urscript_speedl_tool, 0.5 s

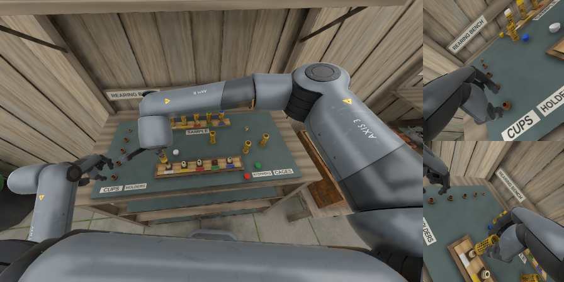R -198 451 294, 0 100 -1, -51 1 86, 19, tips 16 28 124, 25 64 124, 6 64 125, -13 41 59. L -436 544 248, 1 100 0, 2 0 -100, 17, tips 17 -23 123, 26 -69 125, 6 -44 74, -13 -40 66. Base. Head 3 53. Camera 621, 0 80 60, 100 0 0

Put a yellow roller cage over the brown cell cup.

speedl(in_tool([-0.002, -0.004, 0.008, -0.06, -0.06, 0.00]), a=5) # right
rq_move(244) # right
set_thumb([0.000, 0.000, 0.000]) # right
set_index([0.000, 0.000, 0.000]) # right
set_middle([0.000, 0.000, 0.000]) # right
set_ring([0.000, 0.000, 0.000]) # right
speedl(in_tool([0.002, 0.000, 0.034, 0.00, 0.00, 0.00]), a=5) # left
rq_move(223) # left
set_thumb([0.000, -0.007, 0.000]) # left
set_index([0.000, 0.007, 0.000]) # left
set_middle([0.000, 0.000, 0.000]) # left
set_ring([0.000, 0.000, 0.000]) # left
set_base([0.000, 0.000, 0.000])
set_head([0.00, 0.00])
